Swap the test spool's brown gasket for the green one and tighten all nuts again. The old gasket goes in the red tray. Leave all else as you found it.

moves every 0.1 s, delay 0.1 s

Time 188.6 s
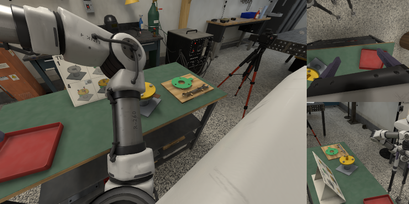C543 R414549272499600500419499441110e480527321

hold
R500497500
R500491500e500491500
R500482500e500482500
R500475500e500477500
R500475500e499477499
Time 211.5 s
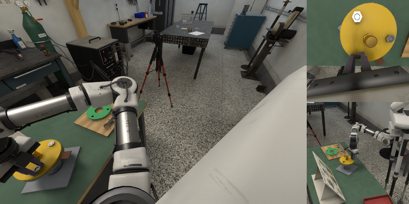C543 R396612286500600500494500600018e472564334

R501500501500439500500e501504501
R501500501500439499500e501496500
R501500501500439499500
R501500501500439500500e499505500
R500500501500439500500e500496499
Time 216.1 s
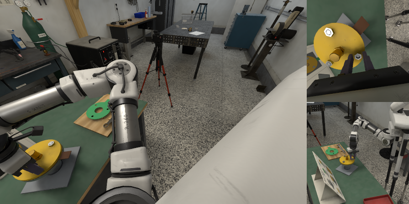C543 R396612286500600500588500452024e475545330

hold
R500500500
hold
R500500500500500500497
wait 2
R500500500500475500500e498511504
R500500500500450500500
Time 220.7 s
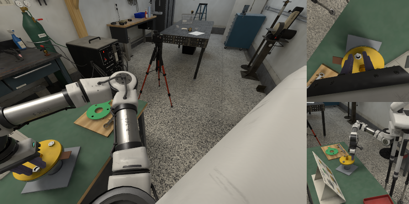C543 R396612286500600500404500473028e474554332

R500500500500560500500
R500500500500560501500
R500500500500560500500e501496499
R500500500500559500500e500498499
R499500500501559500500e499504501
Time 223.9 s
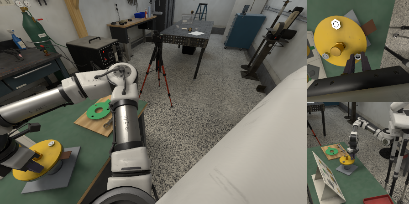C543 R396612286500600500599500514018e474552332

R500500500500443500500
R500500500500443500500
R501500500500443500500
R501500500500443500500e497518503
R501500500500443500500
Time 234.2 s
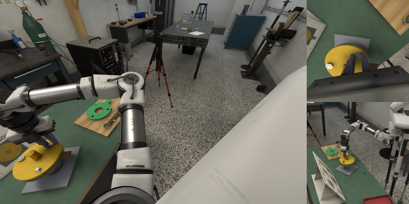C543 R392613310500600500574500567018e480560335

R501500501500439500500
R501500501499439500500
R501500501499439500500
R501500501500439500500
R501500501500439500500
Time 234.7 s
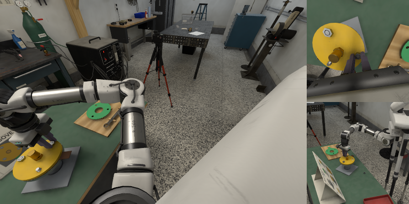C543 R392613310500600500472500596018e479566336

R501500501500439500500
R501500501500439500500e500494499
R501500501500439500500
R501500501500439500500
R501500502500439500500
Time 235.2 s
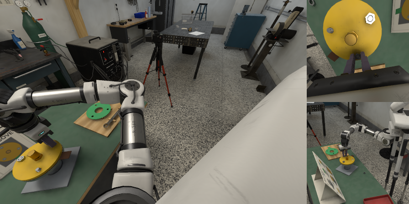C543 R392613310500600500402500517018e479567336

R500500501500439500500e499501500
R500500501500439500500e502490499
R500500501500439500500
R500500501500439500500
R500500501500443500511
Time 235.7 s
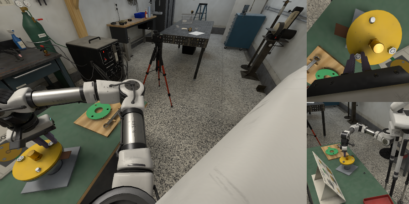C543 R392613310500600500441500419018e479567336

R500500501500464500500
R500500501500486500500
hold
hold
hold
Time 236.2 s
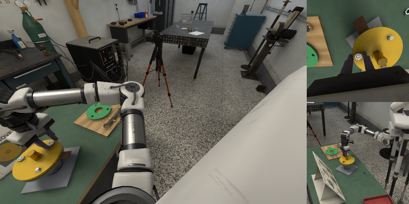C543 R393612310500600500481500402029e478568336

hold
R500500500500524500500
R500500500500548500500
R500499500500559500500
R500500500500560500500
R500500500500560500500
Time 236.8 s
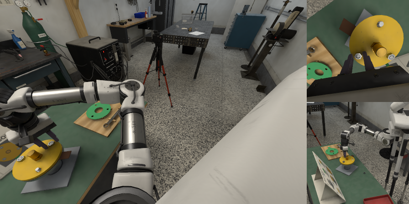C543 R392612310500600500425500434029e479564335

R500500500500560500500
R500500500500560500500
R500500500500560500500
R500500500500560500500
R500500500500560500500
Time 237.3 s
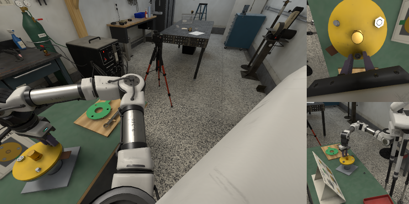C543 R393612310500600500407500537029e480558334

R500500500500560500500
R500500499500560500500e500489497
R500500500500560500500
R500500500500559500500
R500499500500559500500
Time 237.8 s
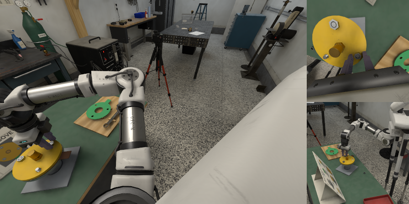C543 R393612310500600500501500600029e481551333

R500500500501560499500e499487496
R500500500500560499500e499500500
R500500500500560500500
R500500500501560500500e500503501
R500499500501560500500e499503501
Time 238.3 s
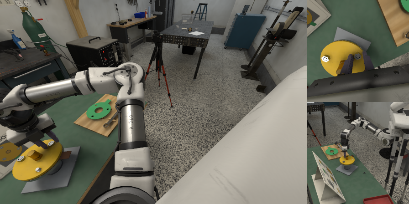C543 R393612310500600500584500555029e481548332

R500501499500560500500
R500500500500560500500e500499500
R500500500500560500500e500500500
R500500500500556500487
R500500500500535500500
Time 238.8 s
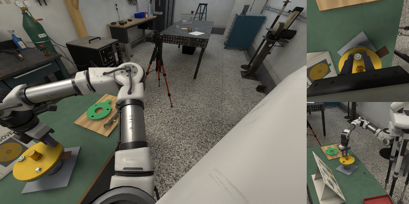C543 R392613310500600500587500452029e481547331

R500500500500513500500
R500500500
Re499503501
hold
R500500500500500500497
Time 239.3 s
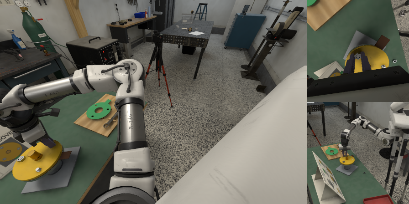C543 R393613310500600500575500434018e481547331

hold
hold
R500500500500475500500
R500500500500451500500
R500500500500440500500
R500500500500439500500
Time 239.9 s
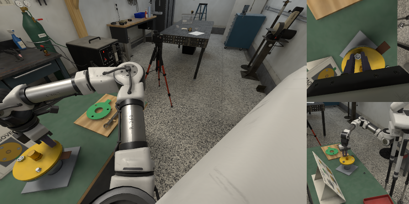C543 R393613310500600500596500474018e480551332

R500500500500439500500
R500500500500439500500
R500500500500439500500e499517504
R500500500500439500500
R501500500499439500500
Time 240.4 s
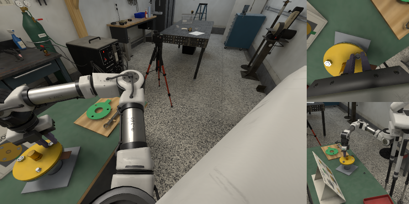C543 R392612310500600500566500575018e480559334

R501500501499439500500
R501500501500439500500
R500500501500439500500
R500500501500439500500
R501500501500439500500
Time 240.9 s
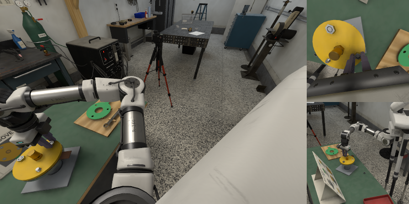C543 R392612310500600500452500588018e479564335

R501500501500439500500
R501500501500439500500
R501500501500439500500e502497500
R500500501500439500500
R501500501500439499500
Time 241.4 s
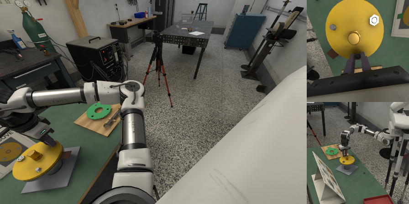C543 R392612310499600500400500496018e479566336

R501500501500439499500
R501500501500439500500e499503500
R500500501500439500500e502491499
R500500501500439500500
R500500501500443500510
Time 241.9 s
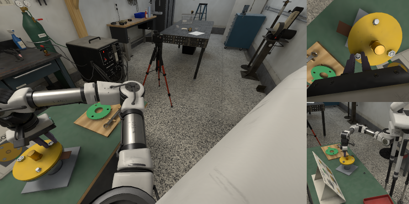C543 R392612310500600500450500414018e479566336

R501500501500463500500
hold
R500500501500498499500
hold
R500500499500500500500
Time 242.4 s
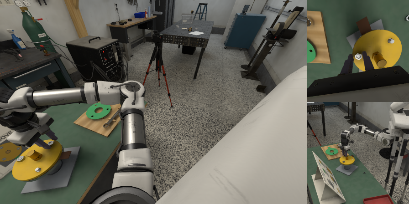C543 R392612310500600500491500400028e478567336

hold
hold
hold
R500500500500524500500
R500500500500549500500
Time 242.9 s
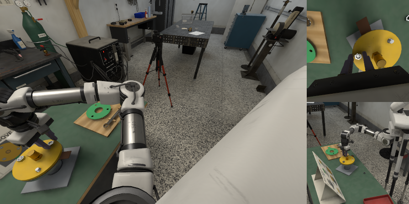C543 R393612310500600500488500401028e479567336

R500500500500559500500
R500500500500560500500
R500500500500560500500
R500500500500560500500
R500500500500560500500
